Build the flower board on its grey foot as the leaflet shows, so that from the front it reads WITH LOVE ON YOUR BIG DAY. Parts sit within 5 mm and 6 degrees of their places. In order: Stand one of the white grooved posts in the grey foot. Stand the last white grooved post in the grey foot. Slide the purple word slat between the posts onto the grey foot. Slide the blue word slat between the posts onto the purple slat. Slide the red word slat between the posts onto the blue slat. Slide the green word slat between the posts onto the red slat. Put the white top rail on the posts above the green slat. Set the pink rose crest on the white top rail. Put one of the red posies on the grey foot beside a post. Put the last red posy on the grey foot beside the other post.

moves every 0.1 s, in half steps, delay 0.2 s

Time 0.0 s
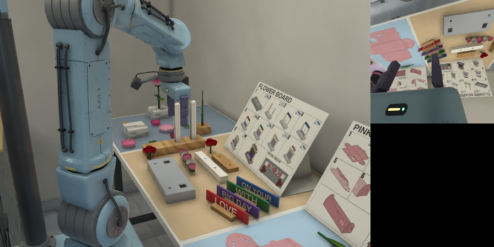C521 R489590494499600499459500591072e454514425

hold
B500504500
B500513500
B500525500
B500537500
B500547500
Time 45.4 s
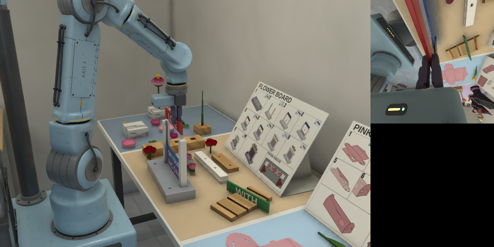C521 R491611535500600500595500533005e438516491

R500520500
R500522500
R500530500
R501542501
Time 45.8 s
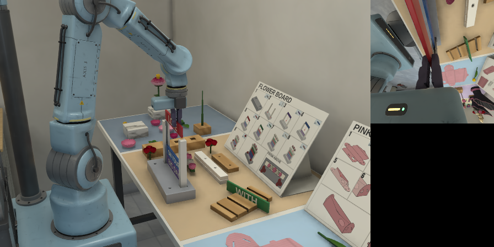C521 R491614535500600500595500533005e439517493

R501560501
R500570500
R500566500
R500554500
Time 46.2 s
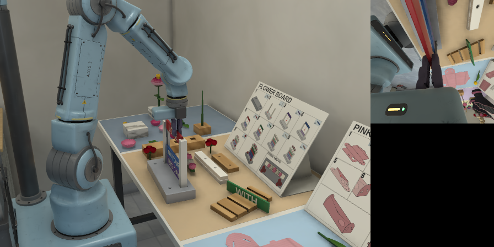C521 R491625535500600500595500533005e444519501

R500536500
R500520500
hold
hold
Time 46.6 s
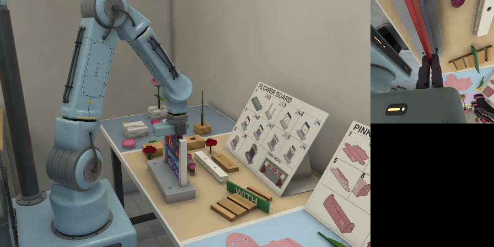C521 R491636535500600500595500533005e448522507

R500502500
hold
R500502500500500500510
hold
hold
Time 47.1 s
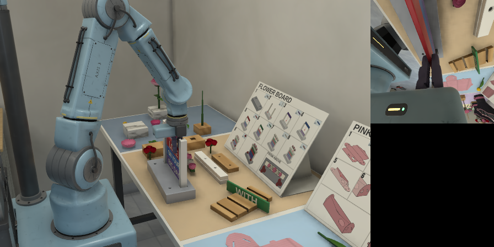C521 R491636535500600500595500533005e448522507

hold
R500498500
R503496500
R506492503
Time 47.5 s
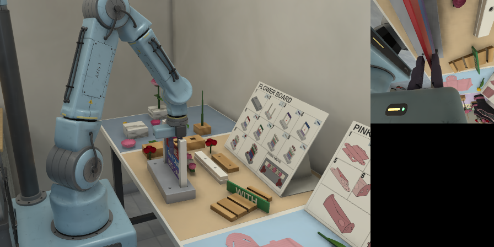C521 R491636535500600500595500533016e448522507

R506476503
R504460501
R513448501500498500500
R531444504500496500506
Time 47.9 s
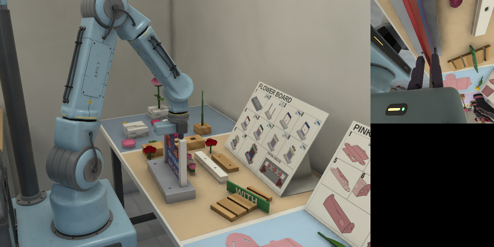C521 R492631535500600500595500533016e446520504

R562454503500492500500
R589470500500490500500
R603486494500488500500
R604496484500486500500
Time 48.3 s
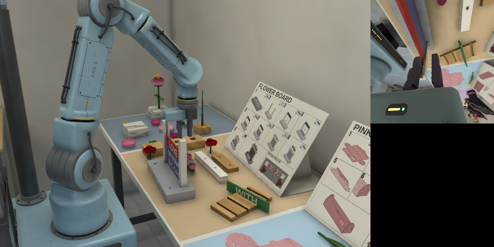C521 R505621536500600500593500538022e449521503

R602502471500486500500
R599508463500486500500
R593514452501484499500
R588518442500484497500
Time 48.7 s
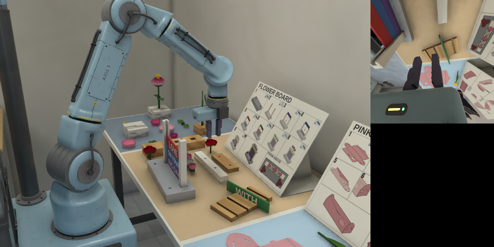C521 R527621530499600500588501547022e463526507

R580522433499486499500
R570528429500488500500
R562536424500488500500
R554542422500488500500
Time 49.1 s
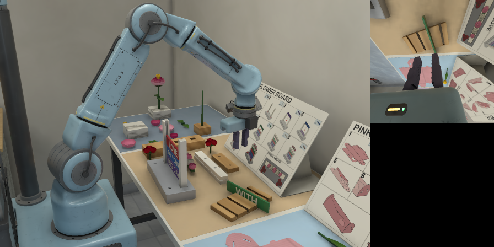C521 R545626516499600500582500557022e477533505

R537548439500492500500
R522548461500494497500
R509536481
R503522494500500500500
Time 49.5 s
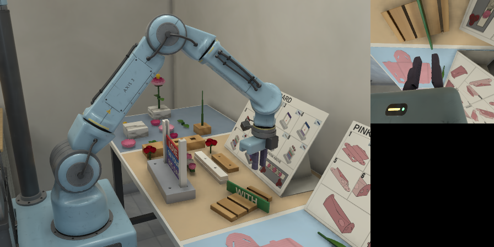C521 R554636503500600501578500563022e488538500

R500510500
hold
hold
hold
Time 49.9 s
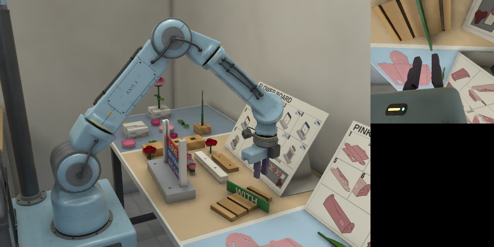C521 R554639502500600501578500563022e489540500

R493518505
R489538509500500500493
R486560512499500501500
R484572512
R488572508
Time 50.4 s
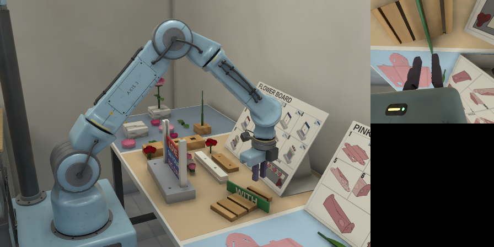C521 R553645503500600500578500563018e492542502

R494562500
R497546497
R497524497
R499508499
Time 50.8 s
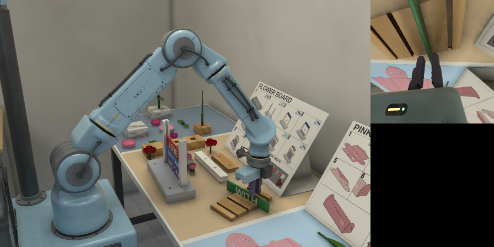C521 R551660504499600500578501562015e497548504

R500502500
hold
hold
R500500500500500500485
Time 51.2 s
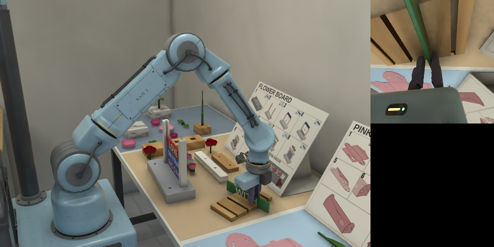C521 R550662504499600500578501562015e498549504

hold
hold
hold
hold
hold
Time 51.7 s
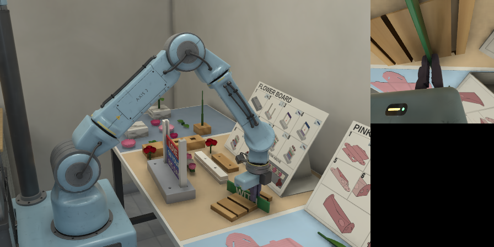C521 R550662504499600500578501562005e498549504

R500496500
R500482500
R499464501
R494440503500502500500
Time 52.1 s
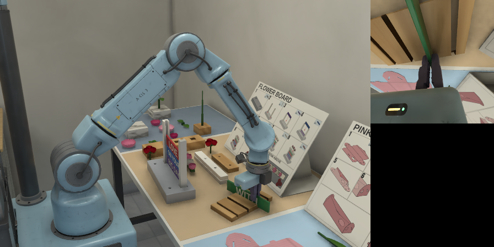C521 R550660504499600500578501562005e497548504

R485426508
R467420516500506500500
R452422526500508500500
R441428532500510500500
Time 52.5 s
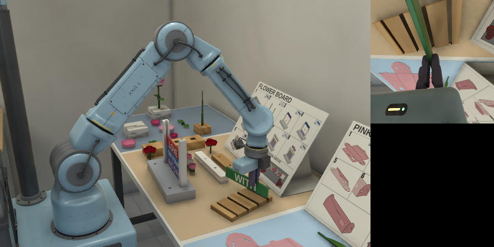C521 R547645506499600500580500561005e487539503

R435432533500510500500
R432436536500512500500
R431438537500512500500
R428442537499512501500
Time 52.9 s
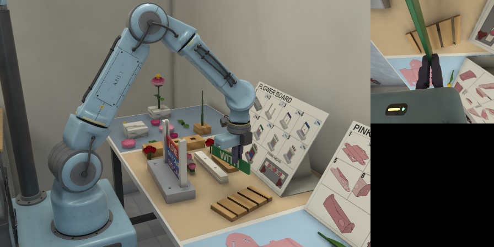C521 R533630514500600500584500554005e470528503

R428444537500512503500
R427446539501512501500
R424448539500512500500
R423452540500512500500
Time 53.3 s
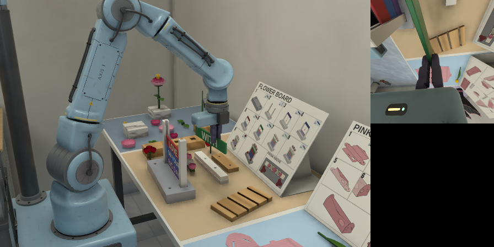C521 R517617522499600500589500546005e453521499

R424456542500512500500
R423464540500514500500
R424476539500512500500
R443500530500508500500
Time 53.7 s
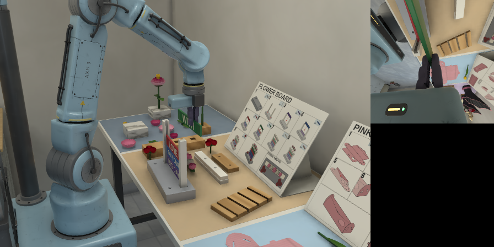C521 R500608530500600500593500537005e441516491

R466520520501506501500
R485524511
R496516502
R501508499500500500500
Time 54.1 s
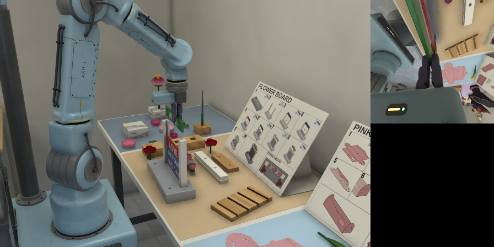C521 R491610535500600500595500532005e438516490

hold
R500500500
hold
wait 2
R500508500
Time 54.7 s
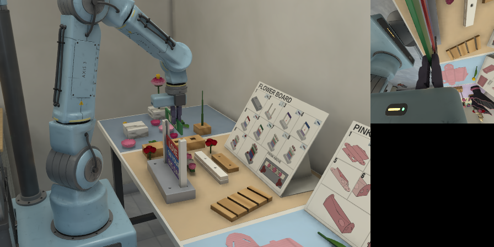C521 R491611535500600500595500532005e438516491

R500516500
R500520500
R500522500
R500530500
R500540500
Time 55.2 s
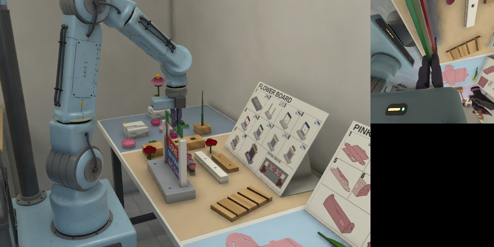C521 R491614535500600500595500532005e440517493

R500546500
R500546500
R500534500
R500520500
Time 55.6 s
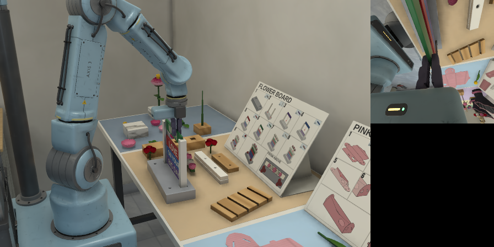C521 R491623535500600500595500532005e443518499

R499508501
hold
hold
hold
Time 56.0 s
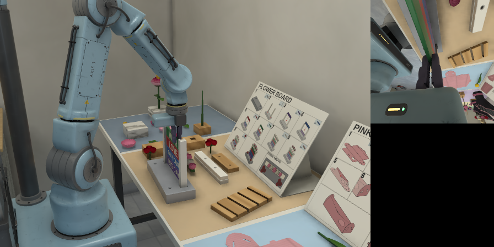C521 R491627535500600500595500532005e444519501

R500500500
hold
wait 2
R500500500500500500510
hold
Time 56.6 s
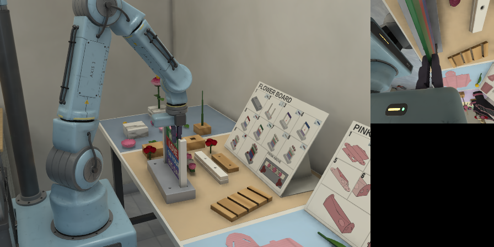C521 R491627535500600500595500532005e444519501

hold
hold
R501500501
R504498501
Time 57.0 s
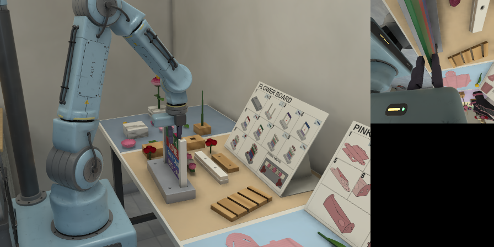C521 R491627535500600500595500532016e444519501

R506490503
R504472501
R504456504
R512446511
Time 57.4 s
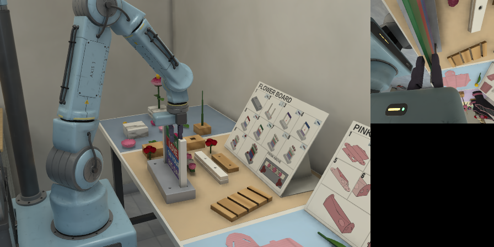C521 R492624536500600500595500532016e443518499

R530454527500498500532
R553482548500496500500
R569510563499496501500
R575532569499496501500
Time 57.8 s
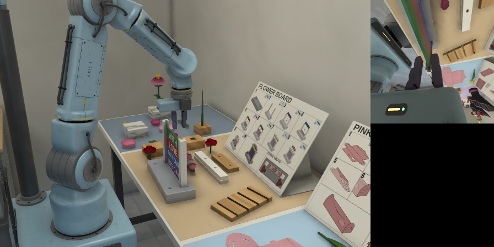C521 R498616541500600500594500534030e445519501

R572546566500496500500
R569558563501496499500
R564568558501496499500
R555580550501496499500
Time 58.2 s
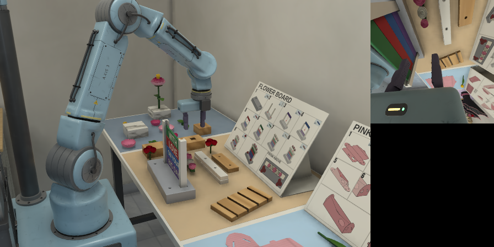C521 R514625556499600499593501537048e458529518

R544586540
R527578524500498500500
R512564511
R506542503
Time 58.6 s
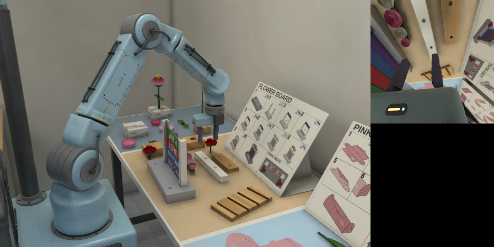C521 R524642565499600499592501539048e470541530

R500522500
hold
hold
R500500500
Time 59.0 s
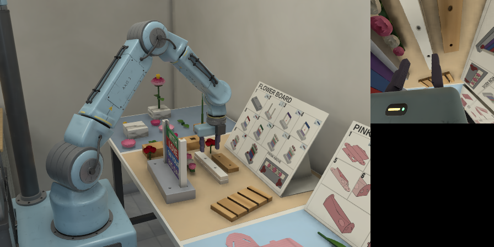C521 R524648565499600499592501539048e472544532

hold
R500506500
R500520500
R500538500500500500494
R500558500
R499566499
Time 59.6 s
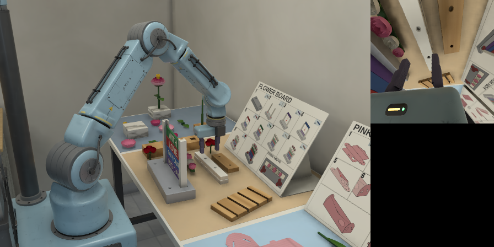C521 R524651565499600499592501539048e473547533

R496560499
R496544499
R499526499
R499514499
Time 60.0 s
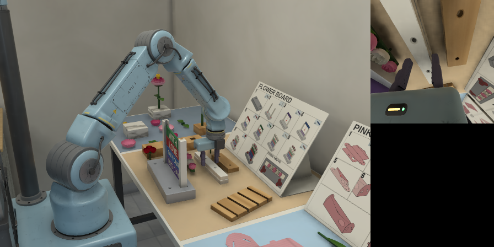C521 R524664565499600499592501539042e477553537

hold
hold
R500500500
hold
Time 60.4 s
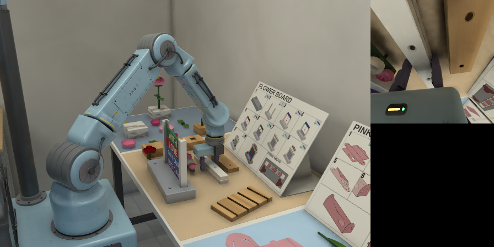C521 R523667565499600499592501539042e478554537

R500500500500500500460
R500500500500500500460
R500500500500500500460
R500500500500500500465
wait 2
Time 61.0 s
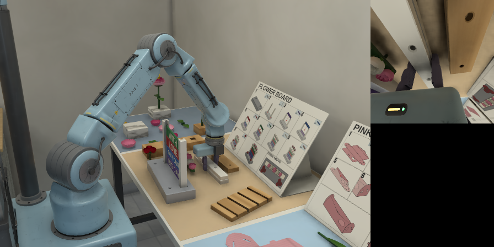C521 R523667565499600499592501539031e478554537

R500494500
R500476500
R500454500
R499428499
R493412493
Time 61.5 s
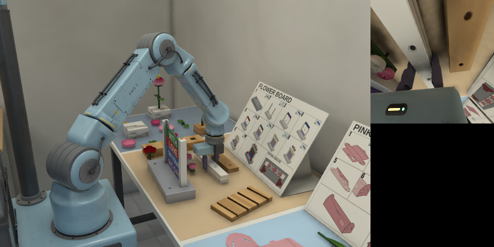C521 R523663565499600500592501539031e476551536

R483404489500502500500
R474404484
R465408476500502500500
R458412472500502500500
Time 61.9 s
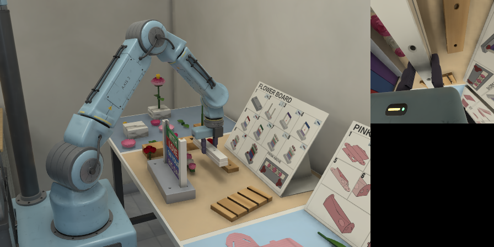C521 R521644563500600500592500538031e467539529

R452418467500504500500
R444424463
R440430459499504501500
R436438458499504501500
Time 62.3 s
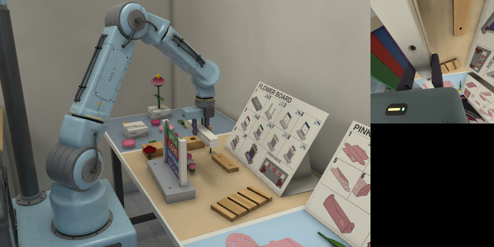C521 R511625557500600500593500536031e454527516

R431448456500504500500
R437466459500504500500
R452492467
R469510480499502501500
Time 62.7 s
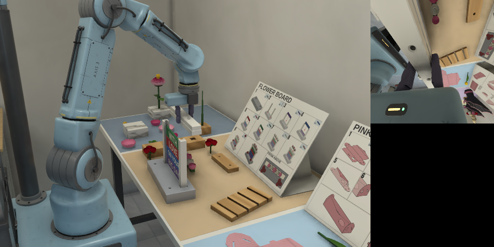C521 R497613547500600500594500534031e442519501

R485516492
R496514499
hold
hold
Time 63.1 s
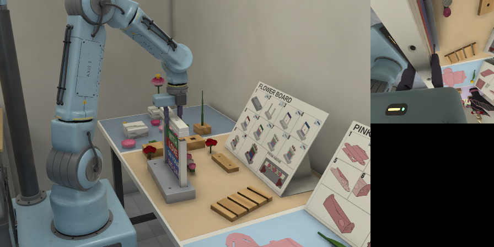C521 R491614543499600500595501533031e441518499

hold
R503508500
R503518500500500497500
R501522501
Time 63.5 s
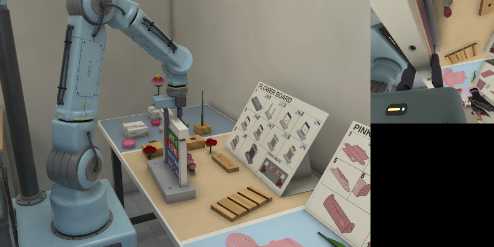C521 R491616543499600500595501533031e441518499

R500518500
R501516501
R500514500
R500508500
